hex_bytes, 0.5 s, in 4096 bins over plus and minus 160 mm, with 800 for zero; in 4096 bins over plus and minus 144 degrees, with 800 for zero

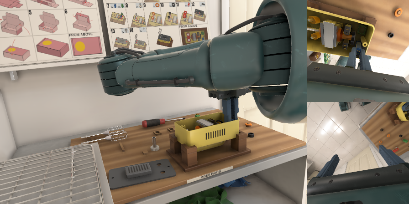R 485 -23 615, 0 100 0, -99 0 16, 110. L 208 216 576, 4 100 0, 94 -4 35, 11. Base. Camera 1213, -2 25 97, 100 9 0

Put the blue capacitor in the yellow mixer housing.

8008008008008008000007FE7FD856800800800FFF800800800
